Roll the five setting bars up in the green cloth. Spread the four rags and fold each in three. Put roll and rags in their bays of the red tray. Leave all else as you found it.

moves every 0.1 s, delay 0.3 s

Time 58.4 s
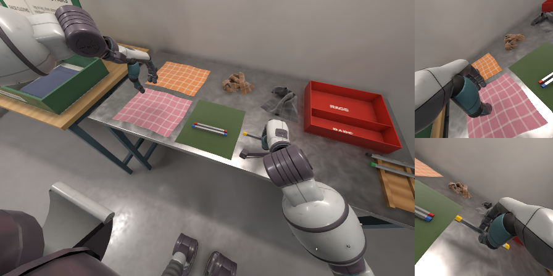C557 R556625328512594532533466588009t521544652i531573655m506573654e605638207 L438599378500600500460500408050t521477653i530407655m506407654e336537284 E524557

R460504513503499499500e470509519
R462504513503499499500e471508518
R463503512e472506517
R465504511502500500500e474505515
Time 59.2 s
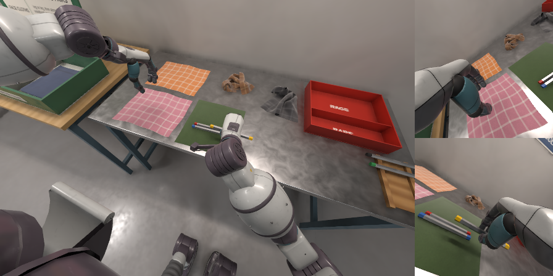C557 R524627338514591538531459586009t521544652i531573655m506573654e579647225 L438599378500600500460500408050t521477653i530407655m506407654e336537284 E524557

R479505507e485501508
R482505506
R486504506501499500500
R489506504
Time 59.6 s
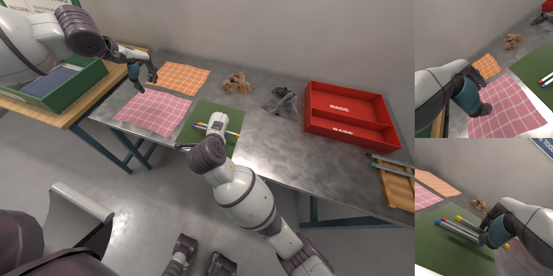C557 R510629342515590542530456584009t521544652i531573655m506573654e573647231 L438598378500600500460500408050t521477653i530407655m506407654e336537284 E524557

R492508504
R493510504
R494510504
R495511503
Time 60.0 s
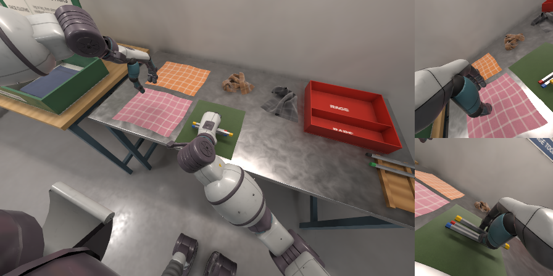C557 R504632345515589543529454584009t521544652i531573655m506573654e569647233 L438599378500600500460500408050t521477653i530407655m506407654e336537284 E524557

R495511503e499500500
R496509503e499500501
R498507502e499500501
R499504501e499500500
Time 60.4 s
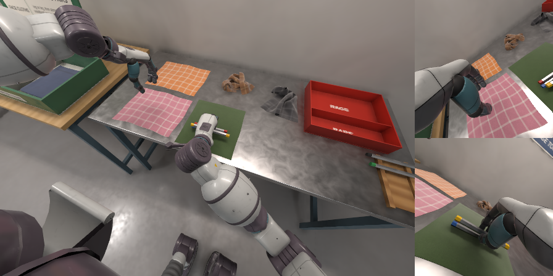C557 R502636346515589543529455584009t521544652i531573655m506573654e567648232 L438599378500600500460500408050t521477653i530407655m506407654e336537284 E524557

Re499500500
hold
hold
R500499500500501500500t502512497i499491497m500496499
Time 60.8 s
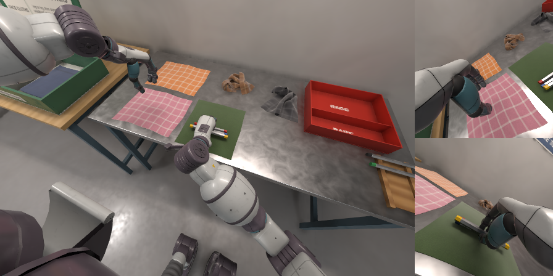C557 R500639347515589543529455584009t521544652i531573655m506573654e567648232 L438598378500600500460500408050t521477653i530407655m506407654e336537284 E524557

Rt500501500i500499500m500499500
Rt500499500i500501500m500501500
hold
Rt500500499i500501499m500501499
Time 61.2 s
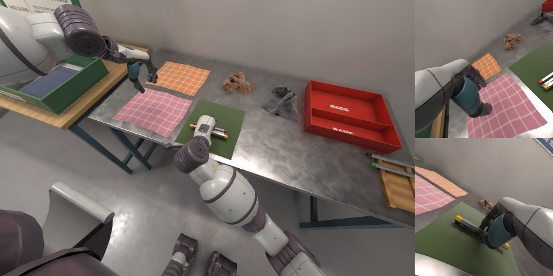C557 R500639347515589543530455584010t521543653i530573655m505574655e566648232 L438598378500600500460500408050t521477653i530407655m506407654e336537284 E524557

Rt500500499i500501500m500502500
Rt500495500i500506500m500505500
hold
Rt500495501
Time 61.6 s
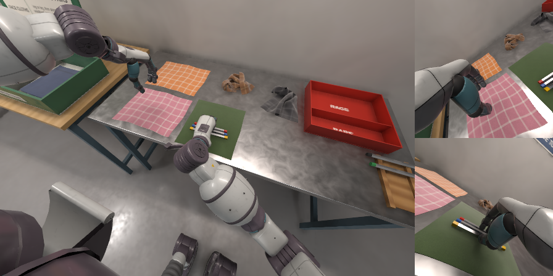C557 R500639347515589543530455584012t521542652i531574654m505575654e566648232 L438598378500600500460500408050t521477653i530407655m506407654e336537284 E524557

Ri499501500
hold
hold
R500495499
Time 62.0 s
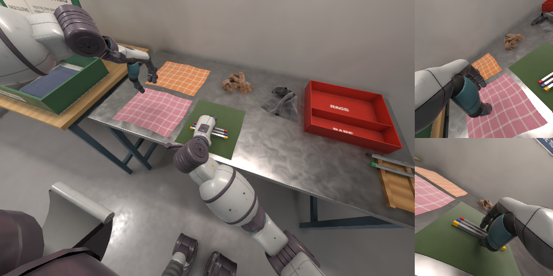C557 R500639347515589543530455584022t521537653i531580655m505579654e566648232 L438598378500600500460500408050t521477653i530407655m506407654e336537284 E524557

R499489497
R499483496e499497506
R499482496e499497507
R500483497e499498507
R501486497
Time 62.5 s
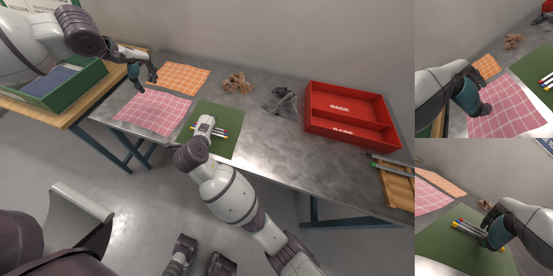C557 R500637347515589543530455584023t521536653i530580655m505579654e565648232 L438598378500600500460500408050t521477653i530407655m506407654e336537284 E524557

R504489497
R508492497
R514494496
R519494495
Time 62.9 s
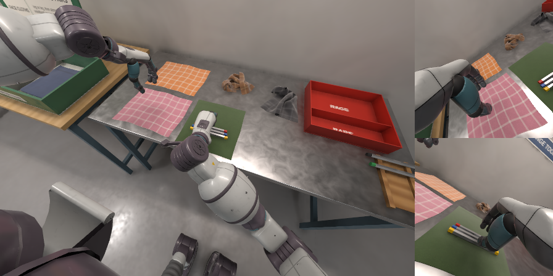C557 R500630345515589543530454584023t521536653i530580655m505579654e565647235 L438599378500600500460500408050t521477653i530407655m506407654e336537284 E524557

R525495493e522498491
R530494492e527497489
R536495491e530496485
R539496490e532496482
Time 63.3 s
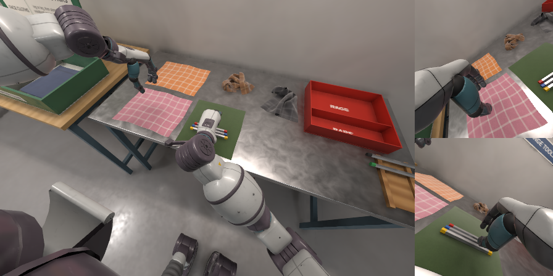C557 R504627344515589543530454584023t521536653i530580655m505579654e568647234 L438599378500600500460500408050t521477653i530407655m506407654e336537284 E524557

R542496488e535494479
R545496487e538492476
R548495487e540489473
R550496487e542487471
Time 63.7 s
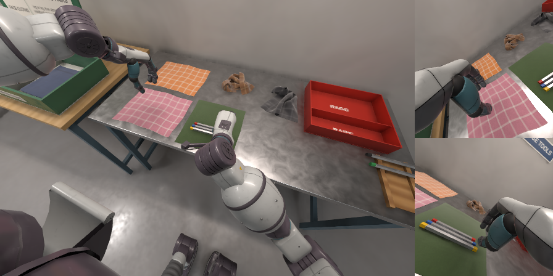C557 R520625340515589543530455584023t521536653i530580655m505579654e580645228 L438599378500600500460500408050t521477653i530407655m506407654e336537284 E524557

R552497487e544484468
R553497486e544481465
R554497486e544477463
R554498486e543474461
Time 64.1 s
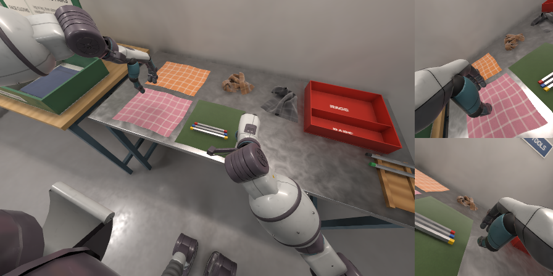C557 R540623335515589543530455584023t521536653i530580655m505579654e597641217 L438599378500600500460500408050t521477653i530407655m506407654e336537284 E524557

R553498486500500499500e541470461
R552498487e539467460
R551498487e536465460
R550499488e533464461
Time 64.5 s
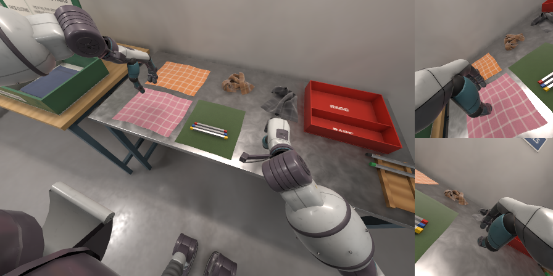C557 R562622329515589543530455584023t521536653i530580655m505579654e616632202 L438599378500600500460500408050t521477653i530407655m506407654e336537284 E524557

R547499488e530463463
R545499489500500500500e527463466
R543500490e524462468
R543501490
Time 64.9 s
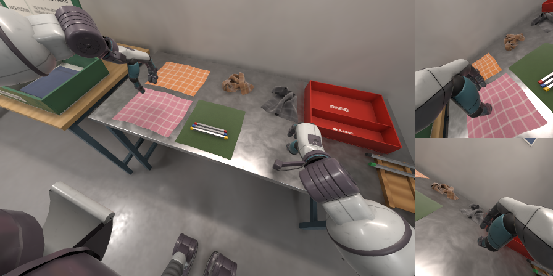C557 R584622324515589543530455584023t521536653i530580655m505579654e631617186 L438599378500600500460500408050t521477653i530407655m506407654e336537284 E524557

R544500489499500500500
R546502489498500501500
R547501489498500501500
R548502489498500501500e517450478
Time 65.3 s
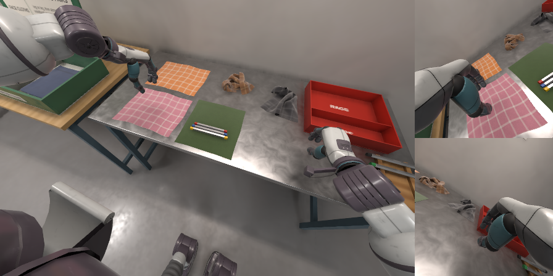C557 R603621319515589543530455584023t521536653i530580655m505579654e641601172 L438599378500600500460500408050t521477653i530407655m506407654e336537284 E524557

R549502489498500501500
R550502489497500501500
R550502489497500501500
R550502489497500501500
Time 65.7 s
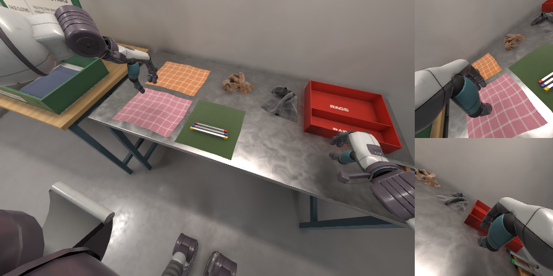C557 R620622315514590541531457585023t521536653i530579655m505579654e649582162 L438599378500600500460500408050t521477653i530407655m506407654e336537284 E524557

R549503490497501501500
R548504490497501501500
R546504490497501501500
R545504491497500501500
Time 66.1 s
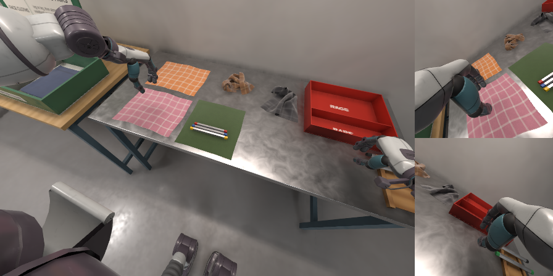C557 R643623310513592537531461587023t521536653i530579655m505579654e654561156 L438599378500600500460500408050t521477653i530407655m506407654e336537284 E524557

R542504491497500501500
R540504492497500501500
R536505492497501500500
R533504493498501500500
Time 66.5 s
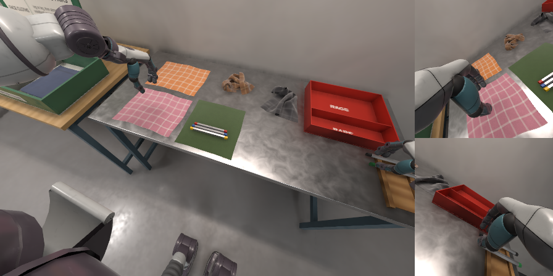C557 R661624306512594533533465588023t521536653i530579655m505579654e655548155 L438599378500600500460500408050t521477653i530407655m506407654e336537284 E524557

R529505494498500500500
R525505495498500501500
R520505497
R517506497
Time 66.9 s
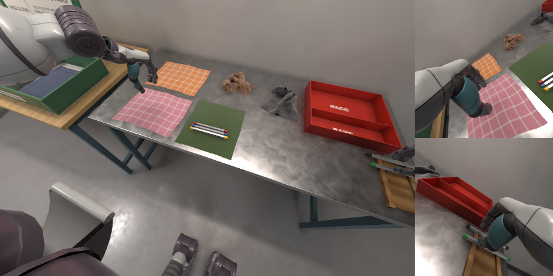C557 R677626303511595530533469589023t521536653i530579655m505579654e656544155 L438599378500600500460500408050t521477653i530407655m506407654e336537284 E524557

R512509498
R509510499
R506511500
R505510500
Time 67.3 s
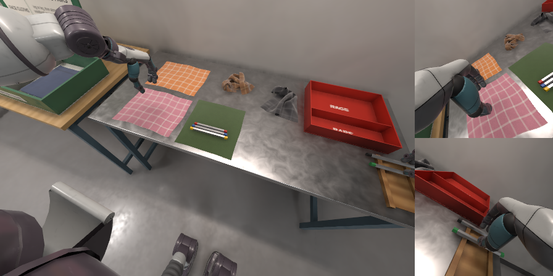C557 R687629300510596528533471590023t521536653i530579655m505579654e656546155 L438599378500600500460500408050t521477653i530407655m506407654e336537284 E524557

hold
R501502500
hold
hold
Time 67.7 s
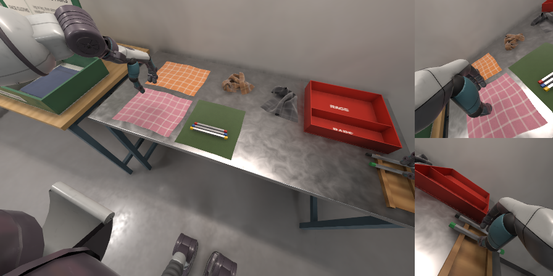C557 R690633300510596528533470589023t521536653i530579655m505579654e656550156 L438599378500600500460500408050t521477653i530407655m506407654e336537284 E524557

R500504499
R500508499
R500512500
R500513500
R500512500
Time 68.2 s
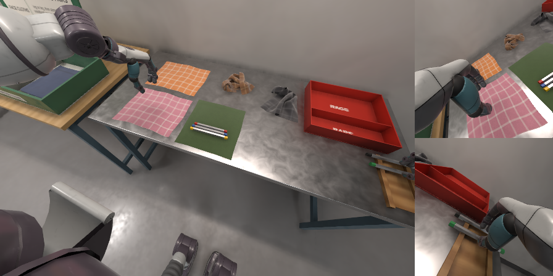C557 R691633300510595528533470589023t521536653i530579655m505579654e656551156 L438599378500600500460500408050t521477653i530407655m506407654e336537284 E524557

R500509500
hold
hold
hold
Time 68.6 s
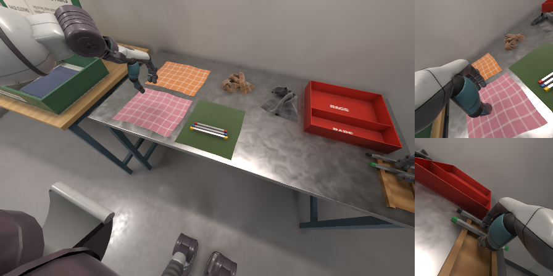C557 R691639300510596528534470589023t521536653i530579655m505579654e655555156 L438599378500600500460500408050t521477653i530407655m506407654e336537284 E524557

Rt501503500i500497500m500497500
Rt500504500i500495500m500495500
hold
Rt500498500i500495500m500495500
Ri500495500m500495500
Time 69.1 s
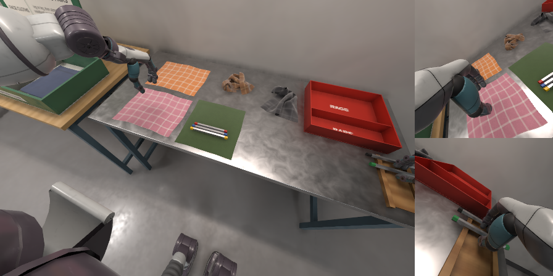C557 R691639300510596528534471589021t521537653i530579655m505579654e655556156 L438599378500600500460500408050t521477653i530407655m506407654e336537284 E524557

Ri500495500m501500500
Rt501507499i500496499m500499499
Rt502517496i500492497m500497498
Rt503524492i500488494m500493496
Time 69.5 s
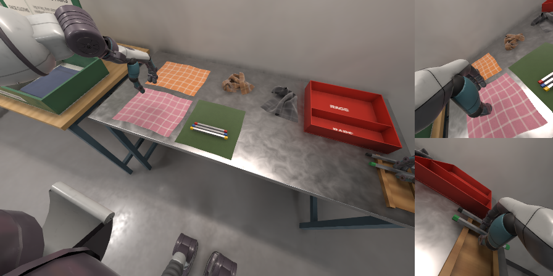C557 R691639300510596528533470589014t521540653i530573655m505573655e655556156 L438599378500600500460500408050t521477653i530407655m506407654e336537284 E524557

Rt502521493i500487494m501493497
Rt502520493i499485494m501491497
hold
hold
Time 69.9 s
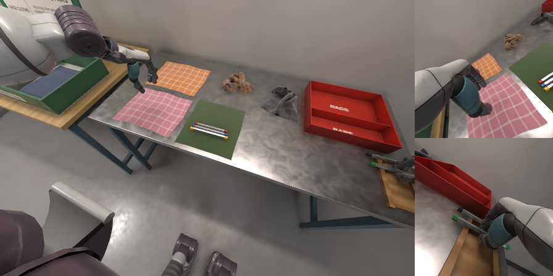C557 R691640300510595528533470589010t521543652i530573655m505573654e655556156 L438599378500600500460500408050t521477653i530407655m506407654e336537284 E524557

R500496500m500491496
R499491500
R498485500
R497483500
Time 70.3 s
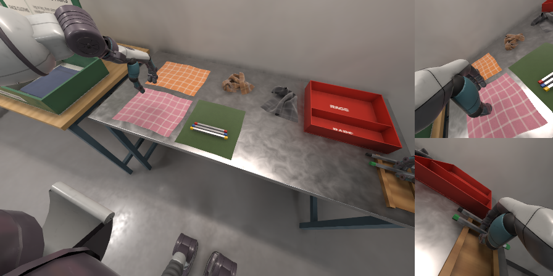C557 R691640300510595528533470589009t521544652i529573654m506573655e655556156 L438599378500600500460500408050t521477653i530407655m506407654e336537284 E524557

R497483500
R497485500
R494489501
R491492501
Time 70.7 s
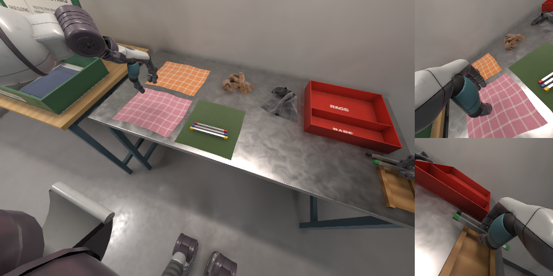C557 R690636300510596528534470589009t521543652i529573654m506573654e655551156 L438598378500600500460500408050t521477653i530407655m506407654e335537284 E524557

R485495503
R480495504
R474495506
R470494508
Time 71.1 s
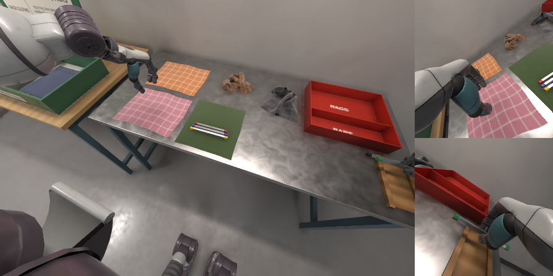C557 R688630300510596528534470589009t521543652i529573654m506573654e656547155 L438599378500600500460500408050t521477653i530407655m506407654e336537284 E524557

R465495509
R462496510e499514502
R459496511e499518504
R456496512
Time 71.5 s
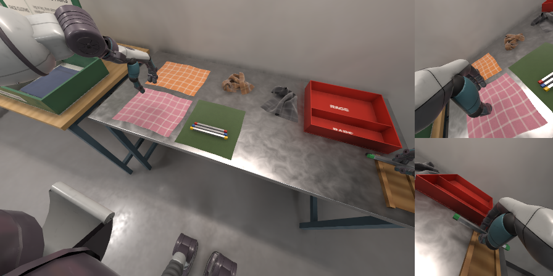C557 R677628303510596528533470589009t521543652i529573654m506573654e656548155 L438599378500600500460500408050t521477653i530407655m506407654e336537284 E524557

R453496512
R451496513500500500500
R450496514
R449497514t501519494
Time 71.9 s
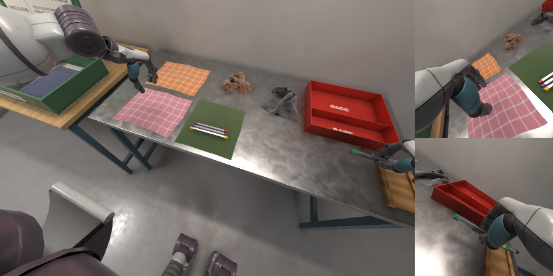C557 R660626307510596528534471590009t521543652i529573654m506573654e655555156 L438598378500600500460500408050t521477653i530407655m506407654e336537284 E524557

R448497514e491544521
R448498514e490544524
R449498514e488544528
R450499514500500500500e486544530
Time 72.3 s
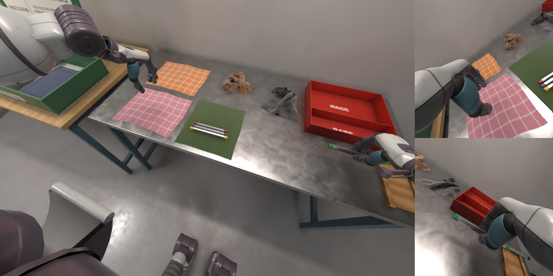C557 R642625312510596528534471589009t521543652i529573654m506573654e652573161 L438598378500600500460500408050t521477653i530407655m506407654e336537284 E524557

R452498514e485541532
R453499513e484539533
R456499513e483535533
R458499512e482532533
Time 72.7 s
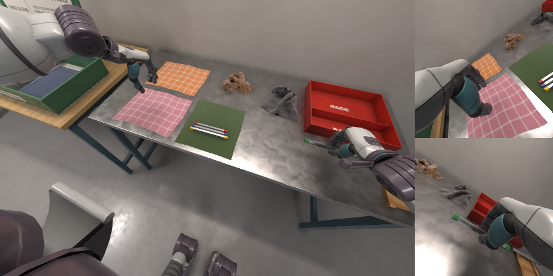C557 R620624318510596527533471590009t521543652i529573654m506573654e647591172 L438598378500600500460500408050t521477653i530407655m506407654e336537284 E524557

R460499512e481529533
R460500512e480528534
R460500512499500501500e479526536
R459501512498500501500e477525538
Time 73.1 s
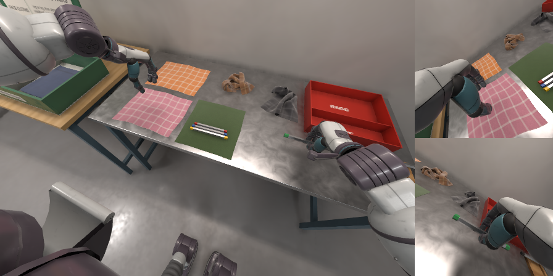C557 R599624324510596527533471590009t521543652i529573654m506573654e640606186 L438598378500600500460500408050t521477653i530407655m506407654e336537284 E524557

R458501513498500501500e475524540
R457500514498500501500e473522541
R456501514497500501500e471520542
R456501514497500501500e470517542
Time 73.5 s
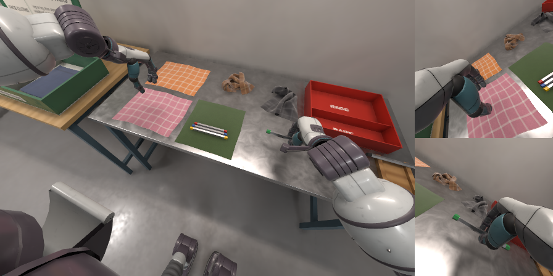C557 R582624329509596526533472590009t521543652i529573654m506573654e631618201 L438598378500600500460500408050t521477653i530407655m506407654e336537284 E524557

R456502514496500501500e469515541
R456502514496500501500e468513540
R456501514496499502500e468511539
R458502513496499502500e468510536
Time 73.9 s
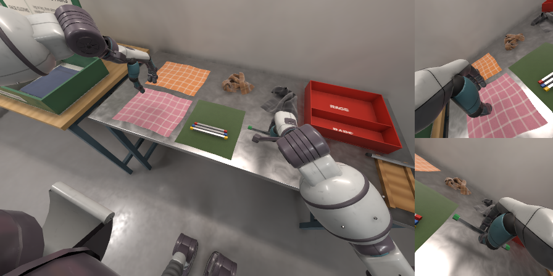C557 R564624334508597523534476591009t521543652i529573654m506573654e619626218 L438598378500600500460500408050t521477653i530407655m506407654e336537284 E524557

R459501513496500502500e468507535
R460502513496500501500e468505533
R461502513496500501500e469504530
R463503512497499502500t500519494m501490496e470503527
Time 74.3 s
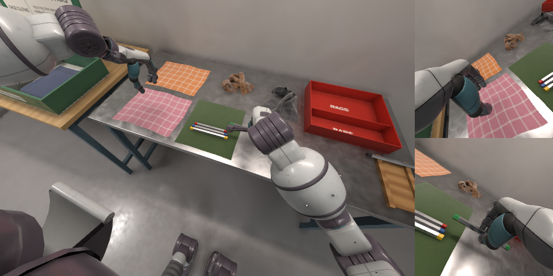C557 R545625340506598517534482592009t521543652i529573654m506573654e606631234 L438599378500600500460500408050t521477653i530407655m506407654e336537284 E524557

R465502512497499502500e472502524
R467503511497500501500e472501521
R470502511497500501500e474500519
R473503509e477500516
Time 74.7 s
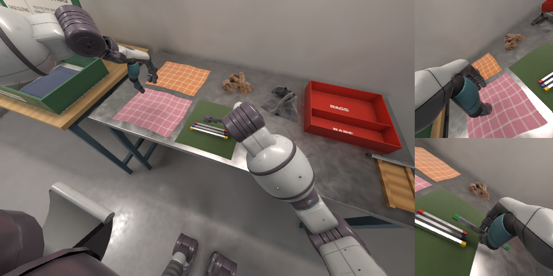C557 R531626344505599512534487593009t521543652i529573654m506573654e593633246 L438599378500600500460500408050t521477653i530407655m506407654e336537284 E524557

R476504508498500501500e481500513
R479503508
R483503507499500501500
R486503505
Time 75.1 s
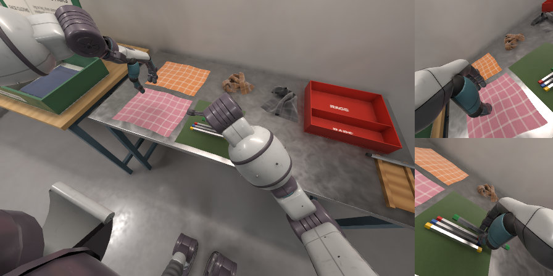C557 R516628349503600507534493594009t521543653i529572654m506573655e582633255 L438599378500600500460500408050t521477653i530407655m506407654e336537284 E524557

R490505504
R492507504
R493510504
R494511504
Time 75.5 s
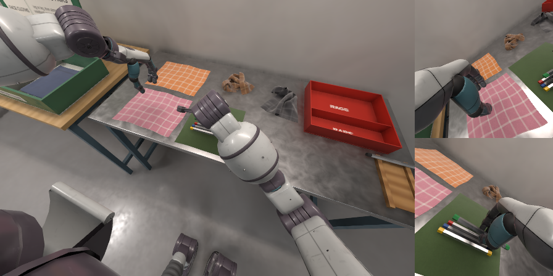C557 R508629352502600505534495594009t521543653i529572654m506573655e575633258 L438599378500600500460500408050t521477653i530407655m506407654e336537284 E524557

R495512503
R496511503
R496509502
R497507502
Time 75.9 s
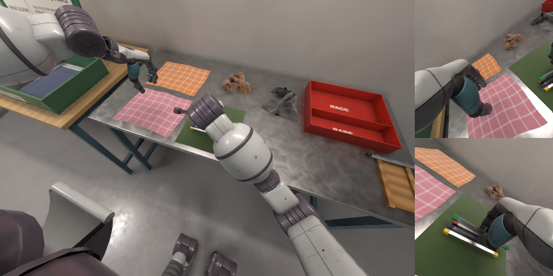C557 R505633353502600505534495594009t521543653i529572654m506573655e573634258 L438599378500600500460500408050t521477653i530407655m506407654e336537284 E524557

hold
hold
hold
Rt500510497i500493498m500495498
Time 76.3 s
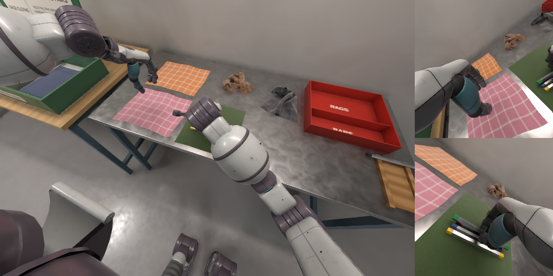C557 R503637354502600505534495594009t521543653i529572654m506573655e572635257 L438599378500600500460500408050t521477653i530407655m506407654e336537284 E524557

R500500500t501500500i500499500m500499500
Rt500499500i500501500m500501500
hold
Rt499500500i500501500m500501500
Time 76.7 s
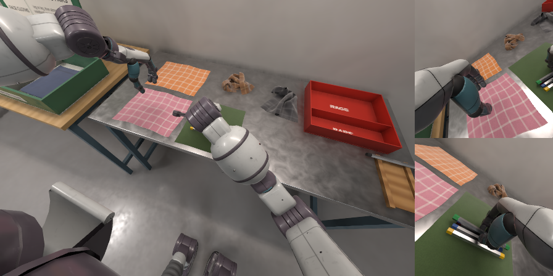C557 R503637354502600505534494594010t521543653i529573654m506573655e572635257 L438599378500600500460500408050t521477653i530407655m506407654e336537284 E524557

Rt500499500i500501500m500502500
Rt500497500i500504500m500505500
Ri500504500
Ri501504500
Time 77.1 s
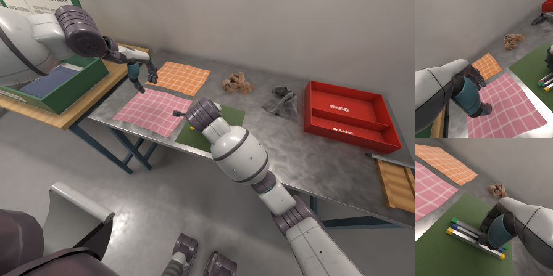C557 R503638354502600505534494594012t521541653i529574654m506574655e572635257 L438599378500600500460500408050t521477653i530407655m506407654e336537284 E524557

Rt501498500
hold
hold
hold
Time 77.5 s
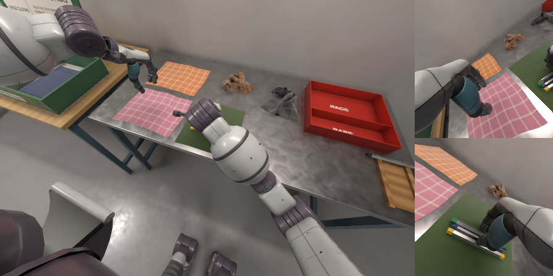C557 R503638354502600505534494594020t521538653i530578654m506578655e572635257 L438599378500600500460500408050t521477653i530407655m506407654e336537284 E524557

R500495499e502497504
R500489497
R500483496
R499481496
R499482497
R501486497
